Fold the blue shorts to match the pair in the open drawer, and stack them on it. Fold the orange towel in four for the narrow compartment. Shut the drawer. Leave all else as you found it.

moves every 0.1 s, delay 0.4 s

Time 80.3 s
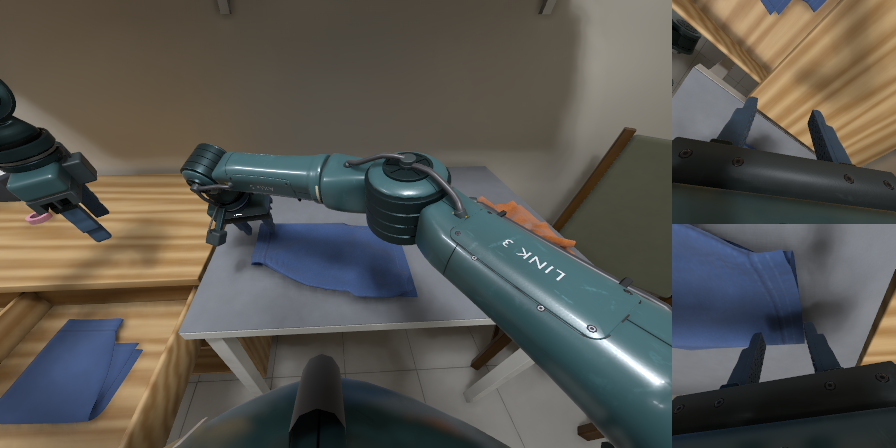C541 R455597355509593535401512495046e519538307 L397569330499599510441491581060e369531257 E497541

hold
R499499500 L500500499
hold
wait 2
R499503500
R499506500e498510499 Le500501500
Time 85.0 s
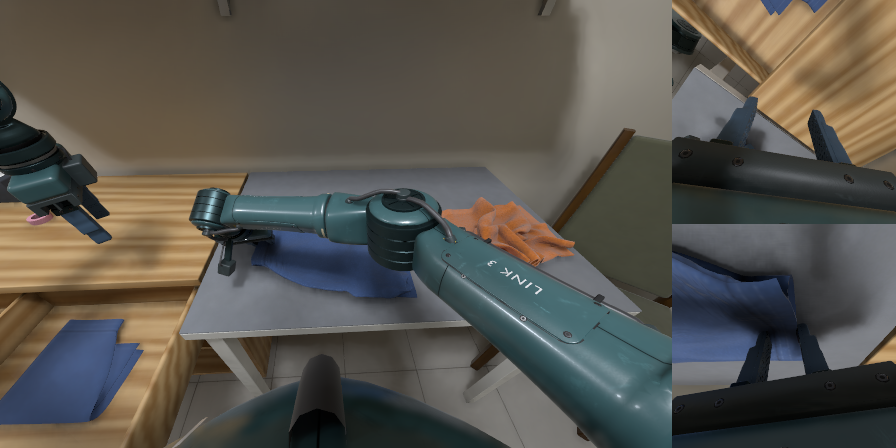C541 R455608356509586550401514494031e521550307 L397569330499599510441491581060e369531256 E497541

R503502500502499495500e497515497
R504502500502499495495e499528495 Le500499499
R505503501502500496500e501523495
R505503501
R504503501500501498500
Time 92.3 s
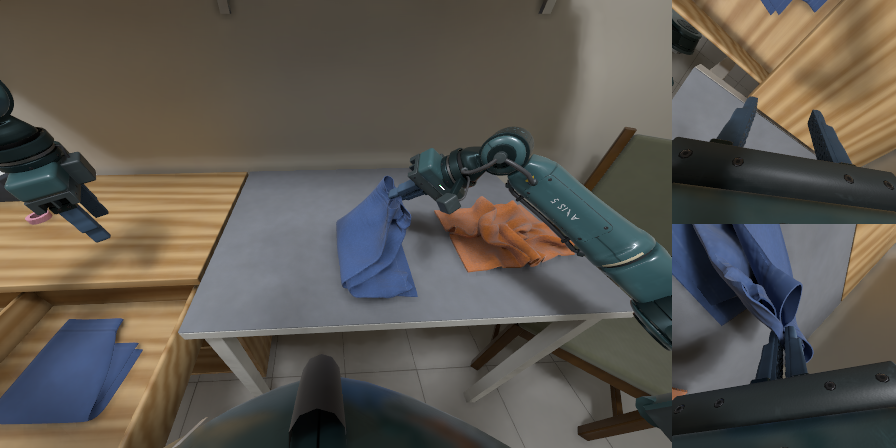C541 R532577361439567542425434497005e612569286 L397569330499599510441491581060e369530256 E497541

R511522501
R509522500500500501500
R508521500
R506520500
R504519500499500501500
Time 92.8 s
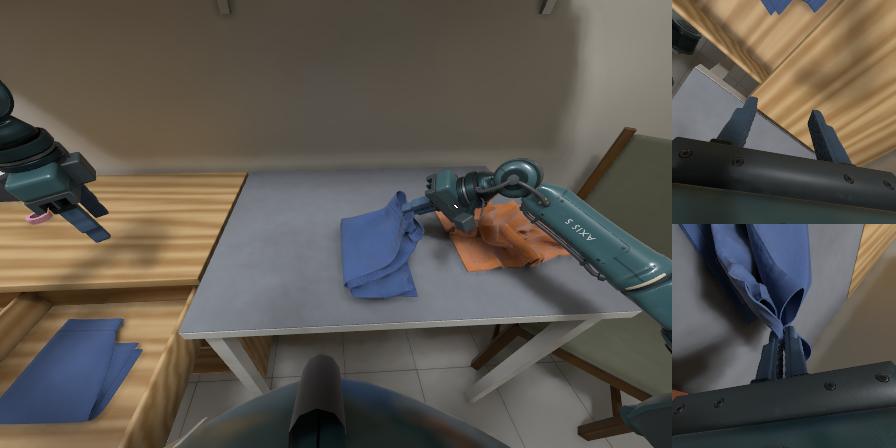C541 R541587361435564541429430497005e616572279 L397569330499599510441491581060e369530256 E497541

R502516500
R501513500
R501509500
R500505500
R500502500
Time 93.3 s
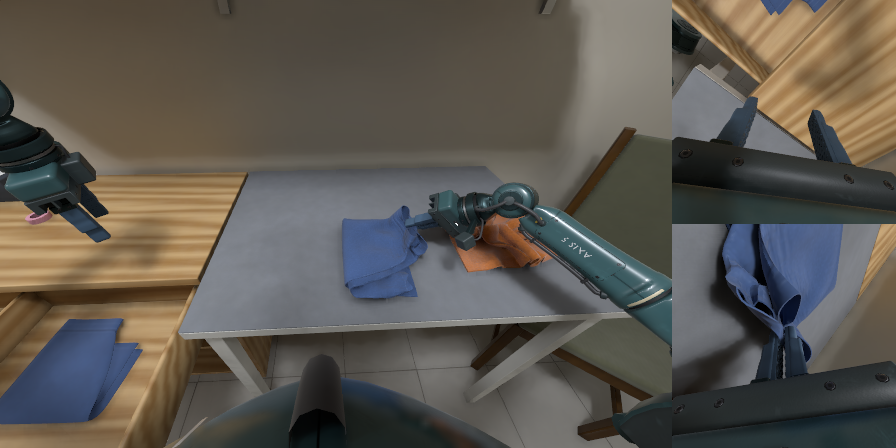C541 R544599361434564540430429497005e617575274 L397569330499599510441491581060e369530256 E497541

hold
hold
hold
hold
R501500500500499500511
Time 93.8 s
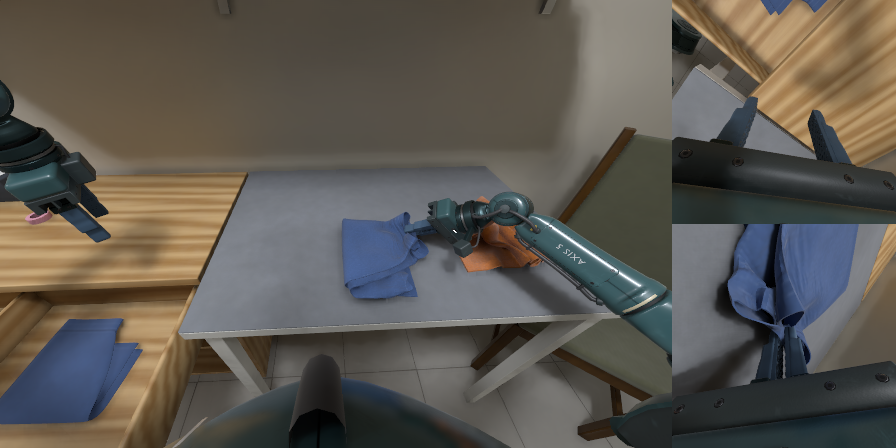C541 R545603361434564540430429497005e616577274 L397569330499599510441491581060e369530256 E497541

R502499500500499500521
R504498500
R506498500
R507498501
R508497501
R510496501
R512496500
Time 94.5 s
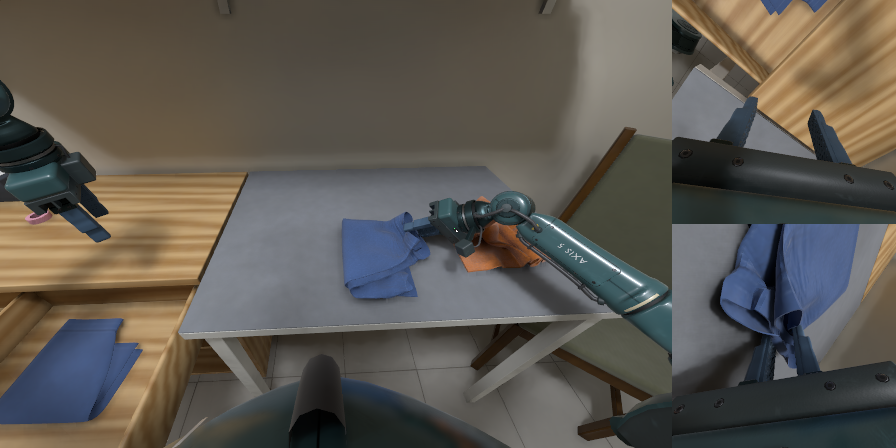C541 R546603361434564540430429496025e617576273 L397569330499599510441491581060e369530256 E497541

R513495500
R512494500500500500503
R509494499500501498500
R504493497499502495504
R502490495498502492500
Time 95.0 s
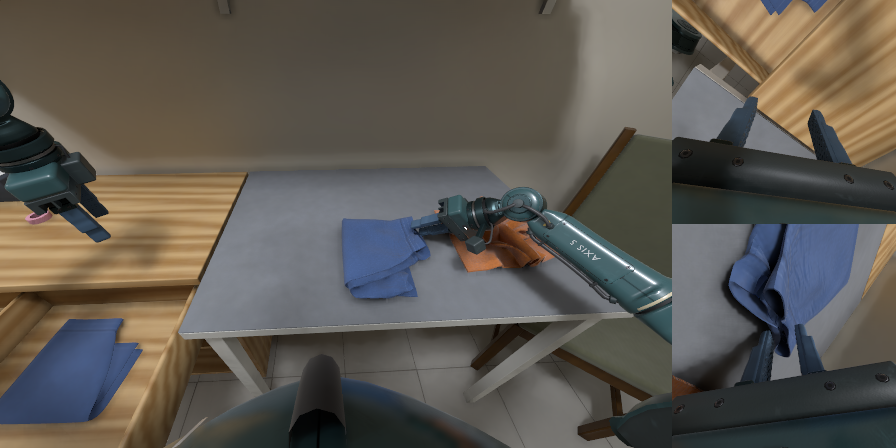C541 R551601362434564540430429497026e618575272 L397569330499599510441491581060e369530256 E497541

R502486493497503489504
R503485492496504488500
R503485492496504489504
R503485492497503489500
R503485491497503490504
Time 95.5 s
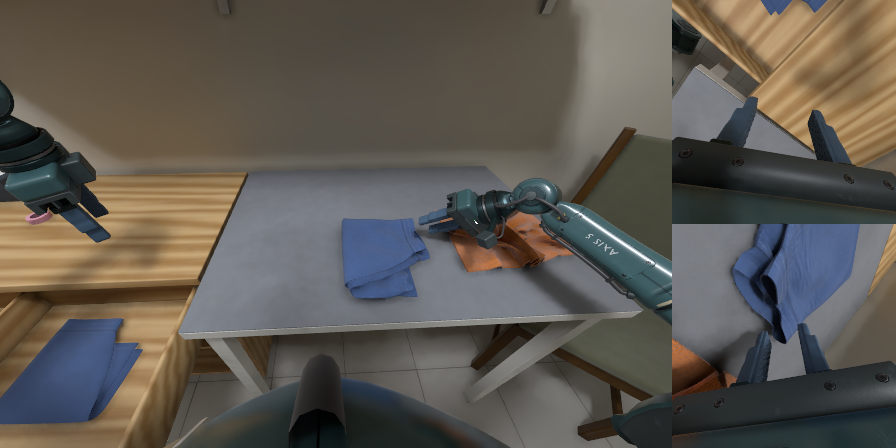C541 R555597361439568540425434499032e621571272 L397569330499599510441491581060e369530256 E497541

R502485491496504491500
R502486491496504492503
R501485491495505492500
R500486490494506493503
R499486490494507494500
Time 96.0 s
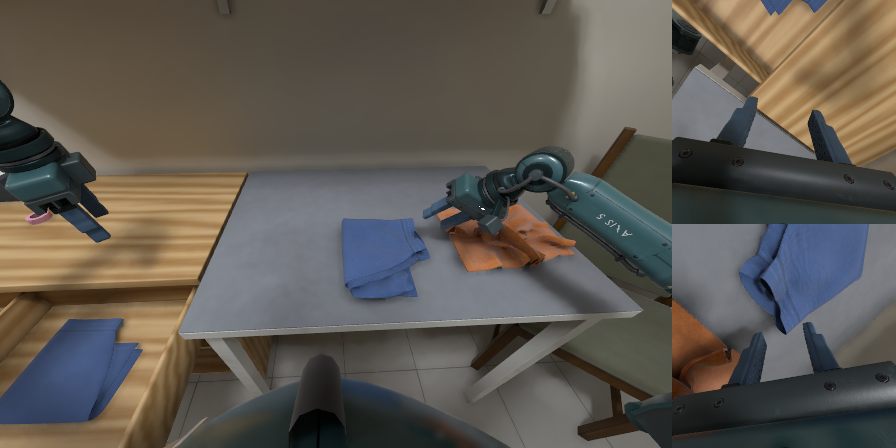C541 R556589356457582539413451508044e621565276 L397569330499599510441491581060e369530256 E497541

R500486490493508495503
R499486489492509496500
R498486489492510496503
R498486489492510497500
R498486489491511498503e493490512
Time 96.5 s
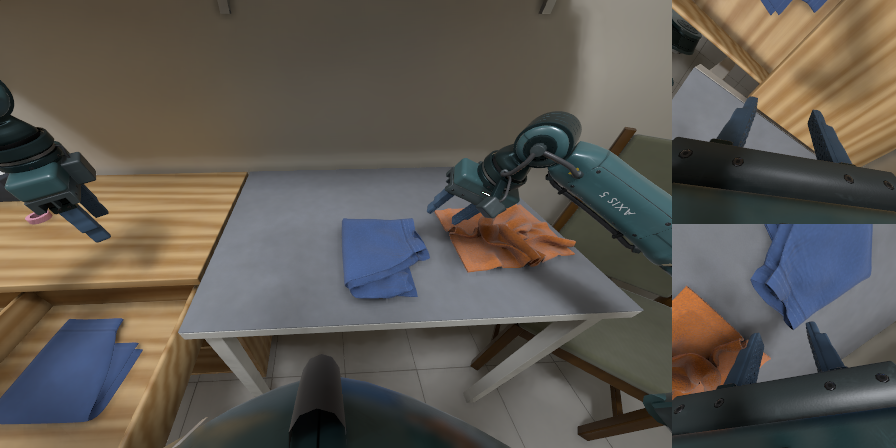C541 R557582351472590534409464520050e619560282 L397569330499599510441491581060e369530256 E497541

R497487489491512499500e496484510
R496488489491512499500e498482508
R497490491493509499500e498486506
R498493494495507500500e498491504
R499497497e500496501
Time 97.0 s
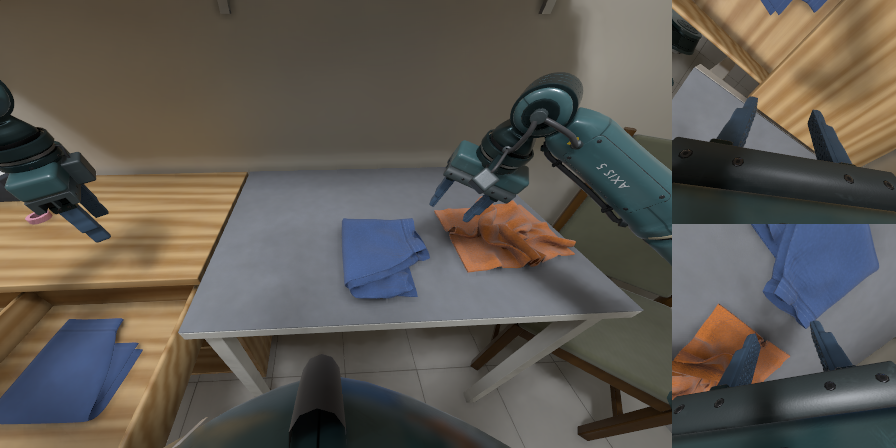C541 R556573345485596523413476543059e615556289 L397569330499599510441491581060e369530256 E497541

hold
hold
R500500500
hold
R499500499500501500500 L501500501500501500500
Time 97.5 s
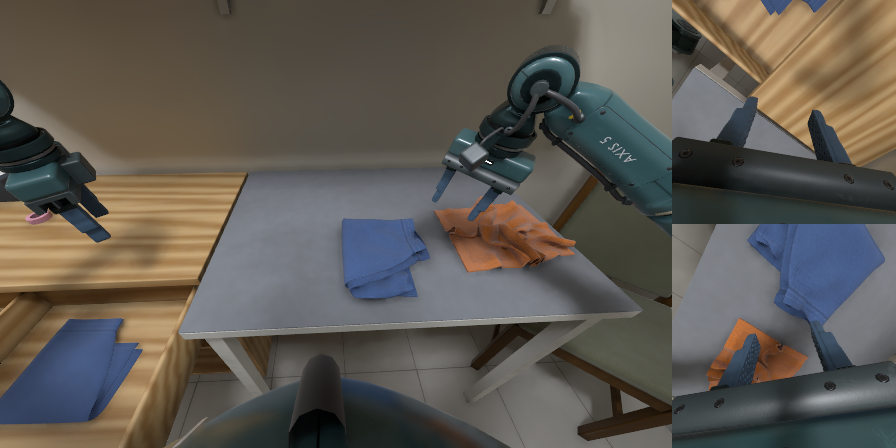C541 R555569341489598515421483558059e613549292 L397569330499599510441491581060e369530256 E497541

R498500499500503500500e502494499 L503500502500503500500
R496501498500506500500e501493500 L507500504500504500500
R495501497500508500500e501494500 L510500505500506499500
R492501497501510500500e500493501 L512500507500508499500
R491501496501512501500e501490500 L514500508500510500500
R490502495500514501500e499489502 L517500510500511500500
R489502494500516500500e499490503 L519501511500512500500
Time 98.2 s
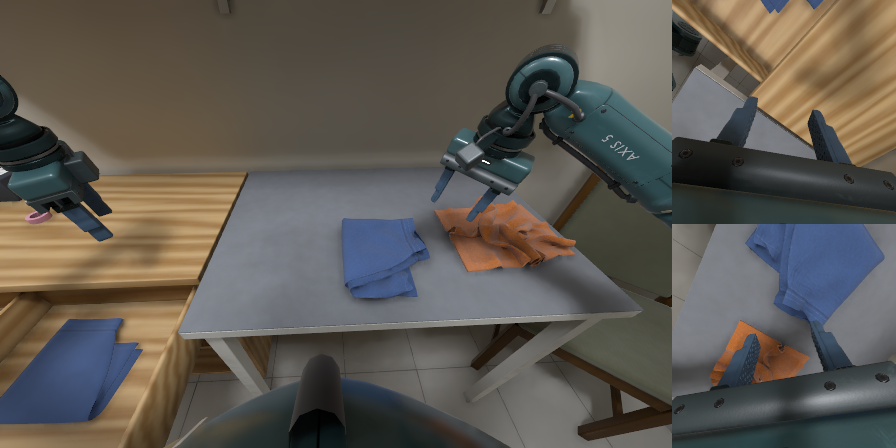C541 R554569340490598515423482562059e614548292 L399568331500599510444491583060e370530258 E497541

R489503495501517500500e497493504 L521501511500513499500
R488503495501517501500 L522500511500513499500
R488503494501516501500e493496507 L522500511500513500500
R488504495501517501500e494491507 L522502511500514500497
R488503495501517501500e493493507 L522501511500514499500
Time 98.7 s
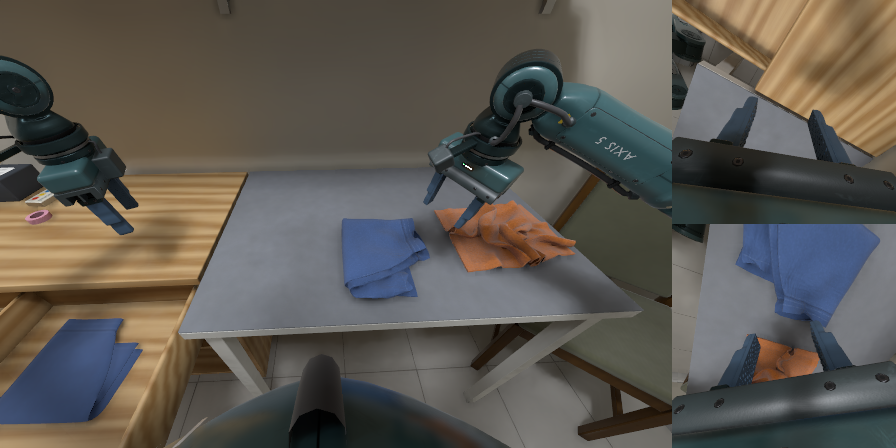C541 R549569338493598518440482578059e613543293 L407568335502600509461492592060e372528264 E497541

R488503495501517501500e491497509 L522500511500514499500
R488505496501517501500e491494507 L522501511500514500500
R488505496501516502497e492489506 L522502510501513500500
R488504496501516502500 L522502510501513499500
R488504497501517502500 L522501510501514499500
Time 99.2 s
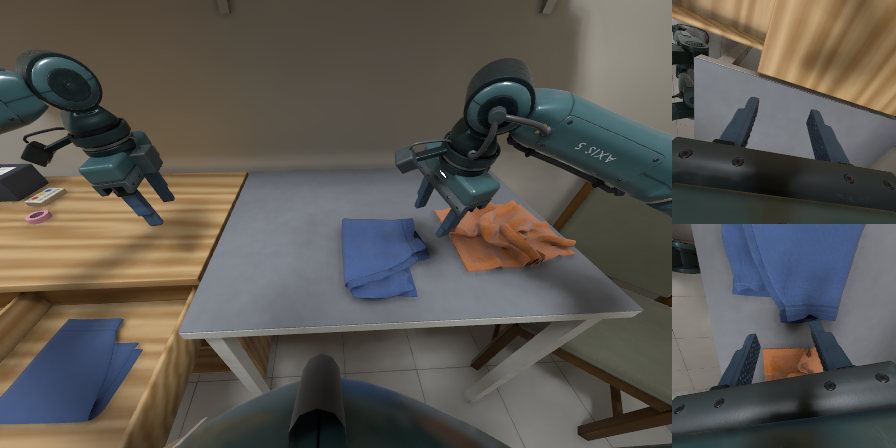C541 R542571335499598521468480593059e610540297 L419569341506600508486493599057e378527273 E497541

R488505498501517502500 L523501510501514499500
R488505497500516502500e489497508 L523502509501513499500
R488505498501516502500e487493508 L523502508501513500500
R487504499501517502500e489497508 L523501508501514500500
R487505499501517503500e488500508 L523501509501514499500
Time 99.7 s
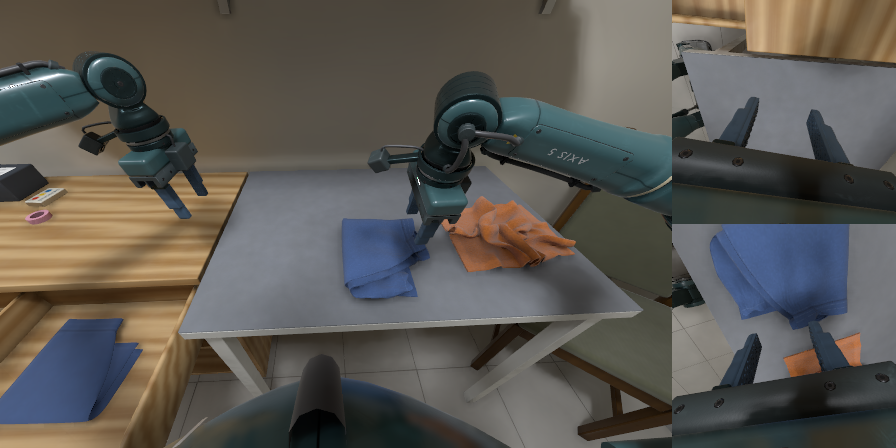C541 R536574333503597523499477597056e605537301 L432570347509599507512492599057e384526282 E497541

R488506500502516503500e487496507 L523502508501513499500
R488506500502516502500 L523503508501513499500
R487506499502516502500 L523504508501514500500
R487507499502517503500 L524504508502514500500e516500512
R488507500503517503497e488497506 L524505507502513499497e515498510
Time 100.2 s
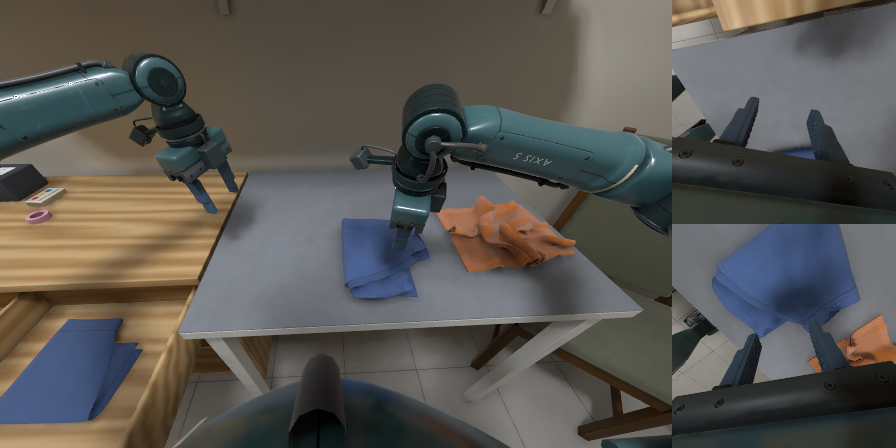C541 R529576332507597522530477593056e598536305 L444571352511599506537490593057e391526290 E497541

R488507500503516502500e487496506 L524506507502514499497e516502511
R488507500503516502500 L523506507501514499500e516506511
R487508500503516502500 L524508507501513499500e517505511
R487509499503516502500e486498506 L524509507502513499500
R488509499503516502500 L524509507503513499500
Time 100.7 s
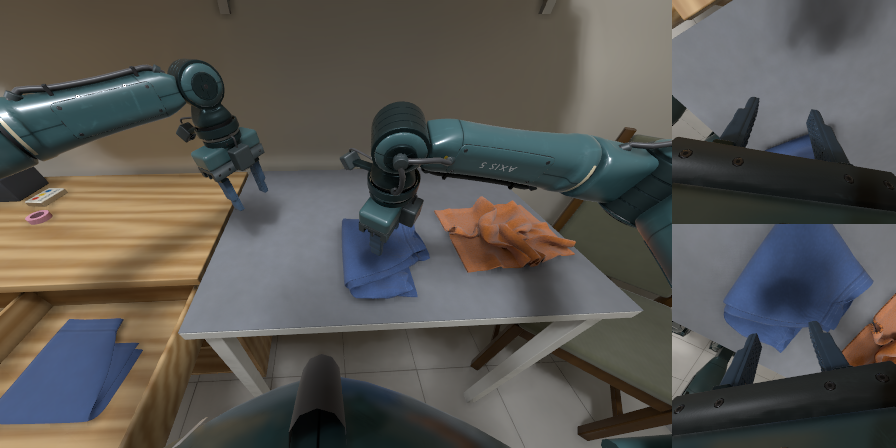C541 R522580332510597524558475578053e591535309 L457573356514599505559488580053e400526297 E497541

R488508500504517502500 L524509507502514499500
R488509500504517503500 L525510507502514499500
R488510500504516503500e485499504 L525511506502513498500
R488510500504516502500e483497504 L525511506503513498500e517506507
R488508500504515502500 L524512506503513499500e519504507
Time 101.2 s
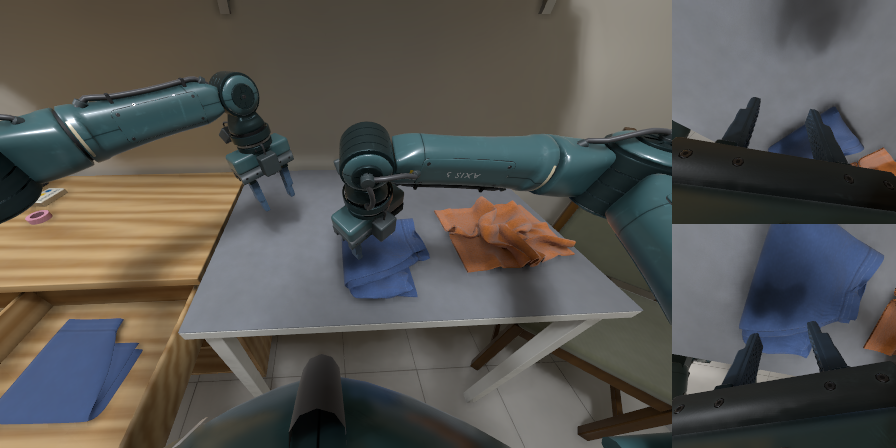C541 R516585331514596525579474555053e583534313 L470577360517599504577484562054e409529303 E497541

R489508499504514502500 L525512505503514499500
R491509499503513502500e485501503 L525514505502514499500
R492507500503511501500e489497502 L524512506502513498500
R493506500502508501500 L523512505503512498500
R495504500501506501500 L521511504503511499500
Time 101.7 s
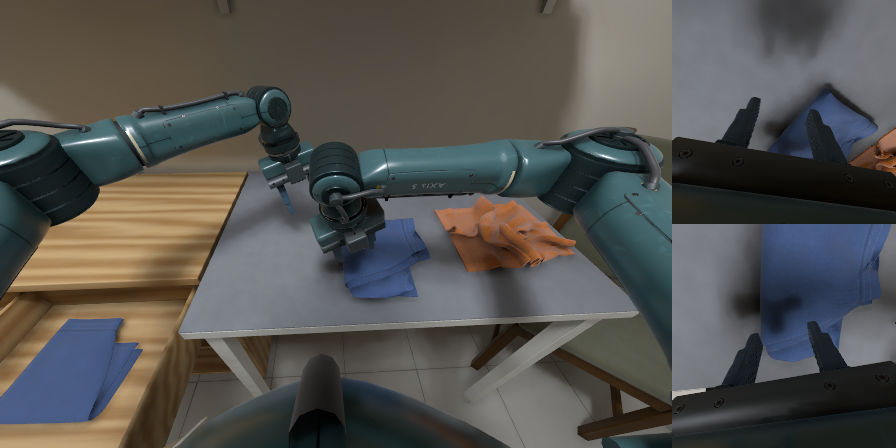C541 R509589331518594528593474526053e574535315 L484583363520598503590480540054e420533307 E497541

R497501500501504501500 L519509504502510499500
R499501500 L516509502501508499500
L513507502501506499500
L509505502501504499500
L506503501501503500500
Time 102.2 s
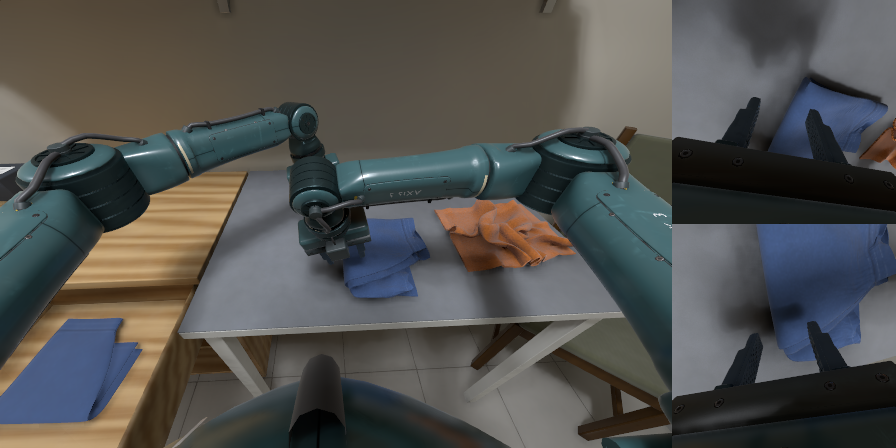C541 R505593331522594528597475508053e568535316 L495589365523597502596477518054e431537310 E497541

hold
hold
hold
R501502501 L502501500
R502504501 L504504499
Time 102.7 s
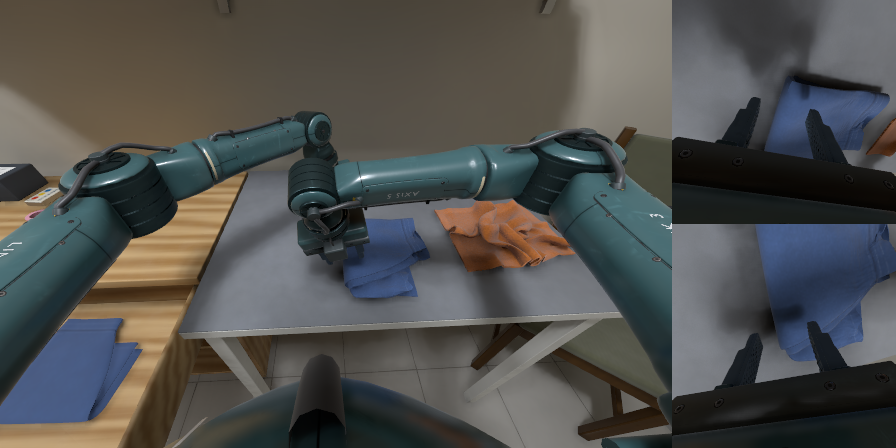C541 R505593331522593528597476506053e568535316 L503593367525597501597475505054e438540311 E497541

R503507503 L507507498
R503509504 L509508498
R503511503 L509509498
R503511503 L507510498
R502510502500501499500 L504510499
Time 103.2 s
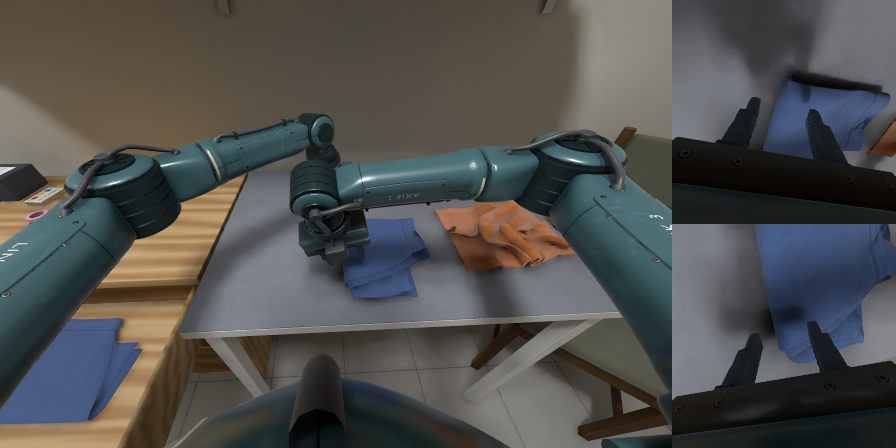C541 R505594331522593528597476506053e568536316 L504594366525597501597475505054e439540311 E497541

R501509501 L502509500e501501499
R500509500 L500509500
R500510500 L500509500
R500510500 L500509500
R500508500 L500508500
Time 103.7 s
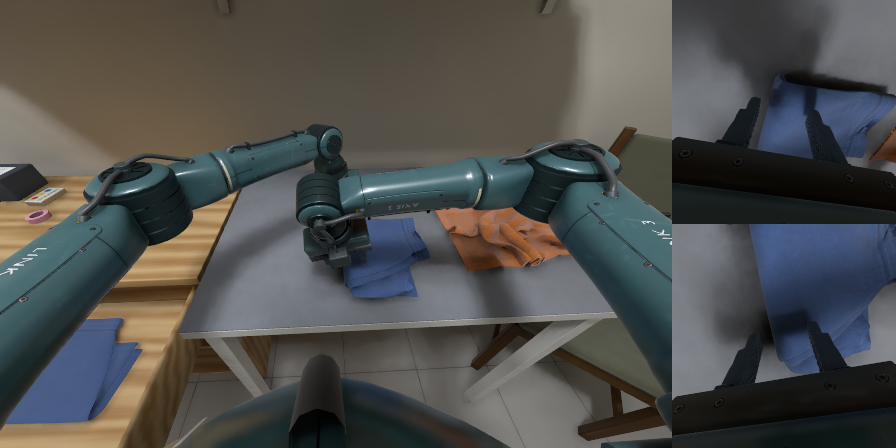C541 R507600333523593528597475505053e569539316 L508599366525597501597475505054e441543311 E497541

R500507500 L500508500
R500507500 L500508500
R500506500 L500506500
R500504500 L500504500
hold
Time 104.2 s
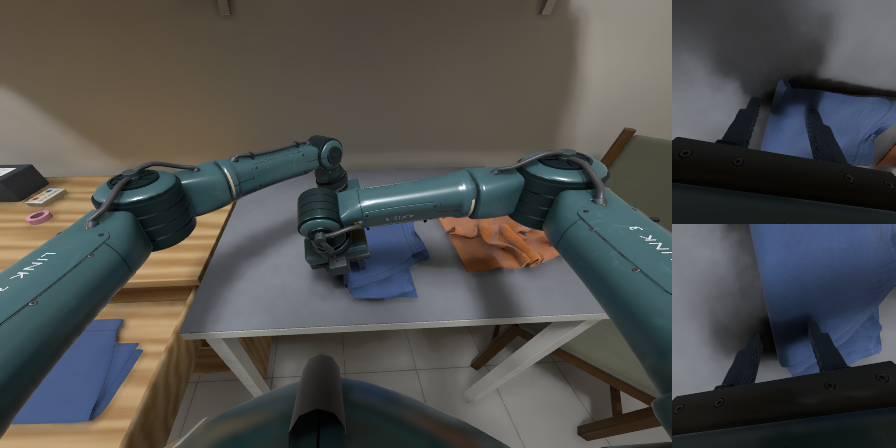C541 R507605333523593528597475505053e569542316 L508604366525597501597475505054e442545311 E497541

hold
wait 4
R501502500500500499494 L501501500500500498493
R502502500500500497489 L502501500501500497488
R503501500500500496500 L503501500501500496500
R504501500500500496495 L504501500500500496493
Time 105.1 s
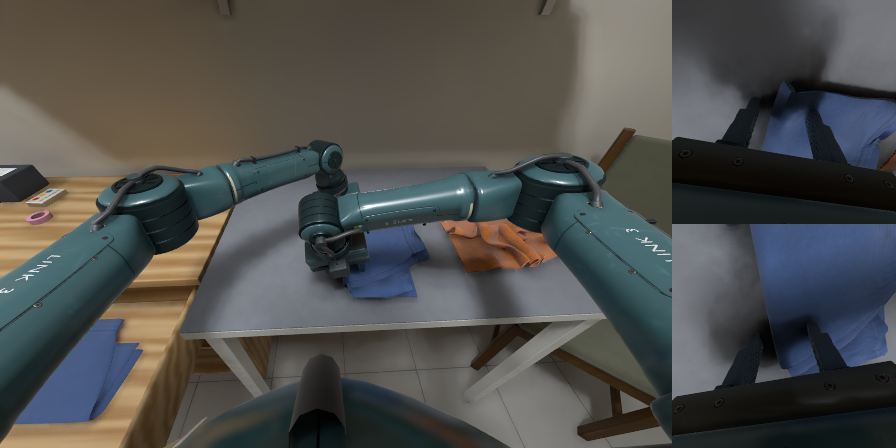C541 R507607333523593528597475505053e568543316 L508606366524597501597476505054e442547311 E497541

R504501501500500495500 L504500501500500495500
R504501501500500494495 L503500501500500494494
R505501501500500494500 L503501501500500494500
R505501500500500493494 L503500500500500494495
R504501500501500492500 L505501500501500493500
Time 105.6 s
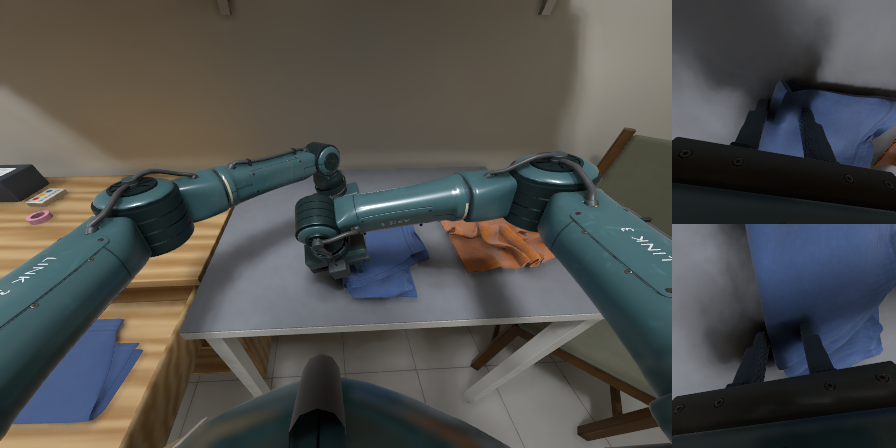C541 R507607333526592528596471505037e567542317 L509606366529596502596471505038e440548311 E497541

R504500500501500492495e489493501 L504500500501500493495
R505501501e493489500 L504500501500500495500e496504499
R504500501500500498494e498490500 L504499501500500498494e500499500
R504500500e500496500 L504499500
R503499500500500500495e502496500 L504499500500500500495
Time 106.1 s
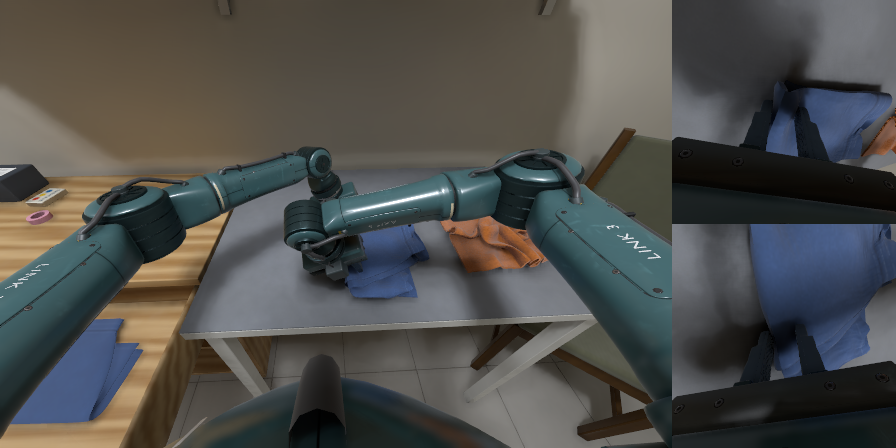C541 R509607333537588529592460505027e562542317 L510606366540592503592460505027e437551310 E497541

R503499500e503498499 L503500500
R503499500 L502501500
L501500500
hold
hold
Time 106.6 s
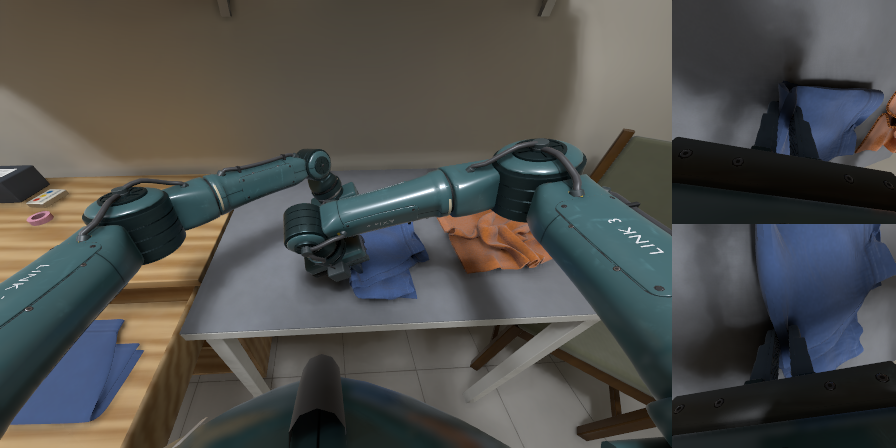C541 R511607333540587530590456505013e561538317 L512606366543590503590456505013e436551310 E497541

R500501500499500500496 L500500501500500500495
hold
L501500500
hold
R501501500500501500495 L500501500500500500494
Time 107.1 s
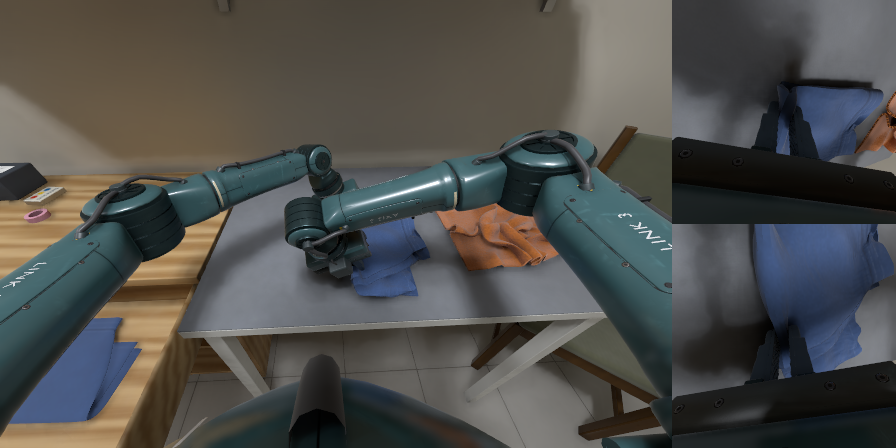C541 R511605333540587529590456505012e562536317 L512604366543590503590456505013e436550310 E497541

R501501500500500500495
R501501500500500500500
hold
hold
hold
hold
